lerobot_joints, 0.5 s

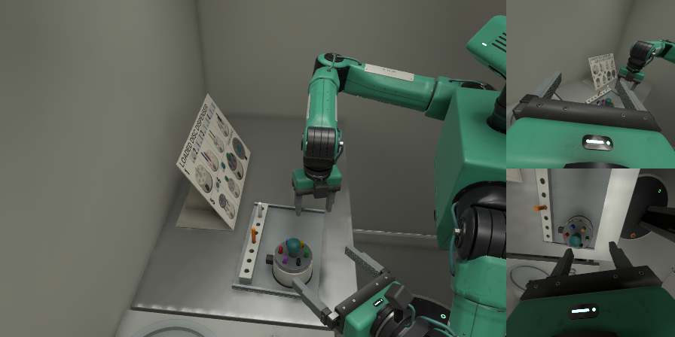R joints 96 4 -88 103 -84 91 162, 431 110 1036, 0 0 -100, -89 -46 0, 70. L joints 0 36 66 137 -72 83 -15, 357 427 1217, 80 -59 -7, -60 -80 -3, 110. Torso joints 634. Base. Camera 330 859 1777, 26 -73 -63, -95 -31 -2
{"right_j1.pos": 96.3, "right_j2.pos": 4.2, "right_j3.pos": -88.1, "right_j4.pos": 103.4, "right_j5.pos": -83.8, "right_j6.pos": 90.8, "right_j7.pos": 162.1, "right_grip.pos": 64, "left_j1.pos": -0.3, "left_j2.pos": 36.4, "left_j3.pos": 66.1, "left_j4.pos": 136.6, "left_j5.pos": -71.7, "left_j6.pos": 83.3, "left_j7.pos": -15.2, "left_grip.pos": 100, "t1.pos": 633.9, "forward.pos": 0.0, "left.pos": 0.0, "turn_left.pos": 0.0}

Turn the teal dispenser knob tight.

{"right_j1.pos": 96.7, "right_j2.pos": 4.7, "right_j3.pos": -87.6, "right_j4.pos": 104.3, "right_j5.pos": -82.8, "right_j6.pos": 91.4, "right_j7.pos": 162.6, "right_grip.pos": 64, "left_j1.pos": -0.3, "left_j2.pos": 36.4, "left_j3.pos": 66.1, "left_j4.pos": 136.6, "left_j5.pos": -71.7, "left_j6.pos": 83.3, "left_j7.pos": -15.2, "left_grip.pos": 100, "t1.pos": 633.9, "forward.pos": 0.0, "left.pos": 0.1, "turn_left.pos": 0.0}
